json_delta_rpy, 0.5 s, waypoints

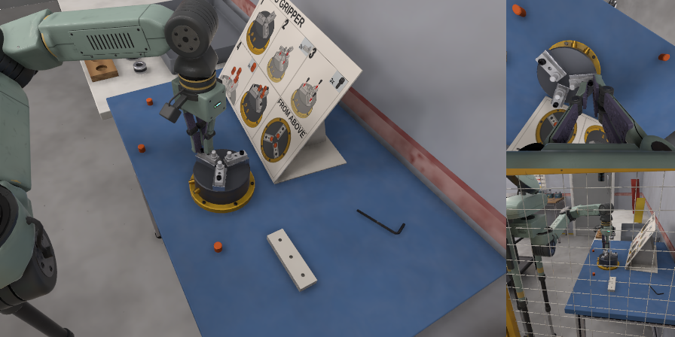R 583 147 104, 0 0 -100, -42 91 0, 8. Camera 419 -334 601, 33 57 -75, 88 -47 4

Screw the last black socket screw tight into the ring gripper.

{"arm": {"position": {"x": -5.5, "y": 3.2, "z": -0.3}, "rotation": {"roll": 0.0, "pitch": 0.4, "yaw": 46.3}, "grip": 0.12}}
